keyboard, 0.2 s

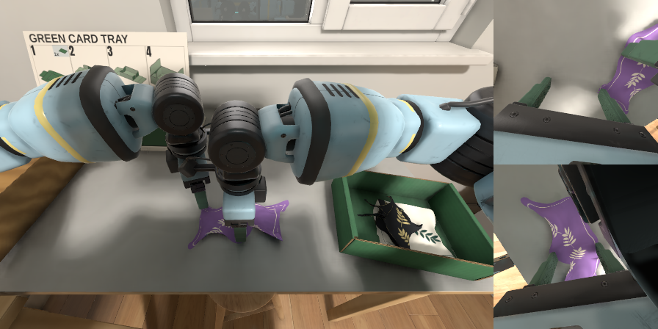R -13 355 193, 0 100 0, -3 0 100, 72. L -110 345 268, -4 100 4, 32 5 -95, 90. Base. Head 0 46. Camera 1148, 0 72 70, 100 0 0

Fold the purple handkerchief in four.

L> a1 f3 w1 q1
